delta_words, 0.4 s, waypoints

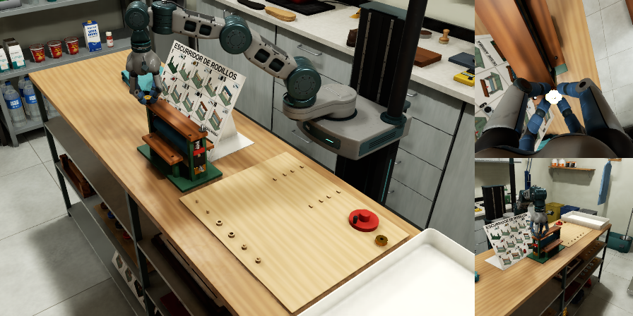R -290 676 1339, 0 100 0, -86 0 52, 23, tips 0 -21 157, 21 0 157, 0 20 157, -21 0 157. Base. Camera 875, 0 56 83, 100 0 0

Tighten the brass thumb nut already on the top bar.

R right 1 up 1 cw 56 close 15t500512495i484500492m500483492r517500492 B500500500
